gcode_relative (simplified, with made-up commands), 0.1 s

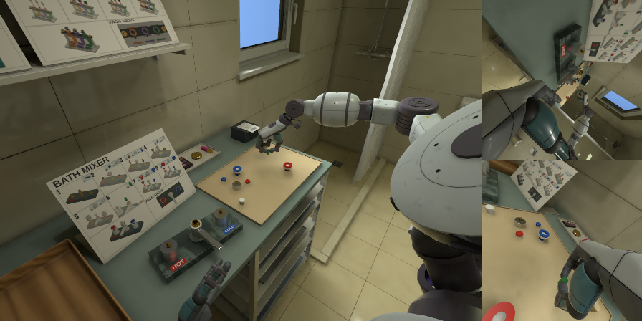R 827 -461 857, 0 0 -100, 79 62 0, 1, tips 24 41 133, 27 72 135, 9 54 86. L 503 178 972, 7 -85 52, -45 44 78, 119, tips 21 14 152, 30 -130 154, 6 -130 154. Base. Camera 236 388 1504, 56 -61 -56, -75 -67 -1

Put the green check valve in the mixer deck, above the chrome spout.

T1 G91 G1 X-4.6 Y20.3 Z5.0 A0.1 B-0.1 C0.2 S0.0
